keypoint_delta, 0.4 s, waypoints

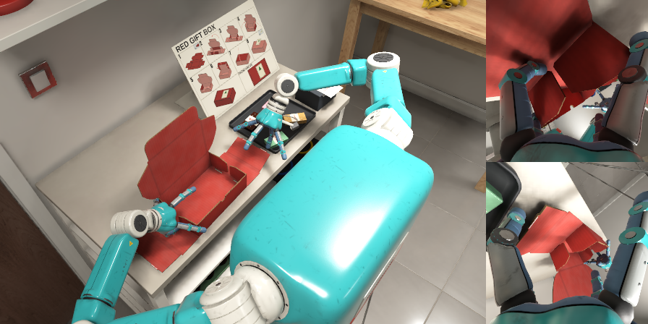R 28 942 856, -42 75 -51, -47 -66 -59, 126, tips 0 -77 119, 98 0 107, 0 73 123, -98 0 106. L -194 976 625, 46 69 57, -78 0 63, 126, tips 0 95 109, 46 0 122, 0 -83 119, -84 0 117. Base. Camera 1901, -1 76 64, 100 2 0

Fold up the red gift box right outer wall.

R501508502496492494506510507t500520505i500500500m500500500r500500500 L500505501500501500501500501t499498502i510500501m500508504r500500500 B500500500
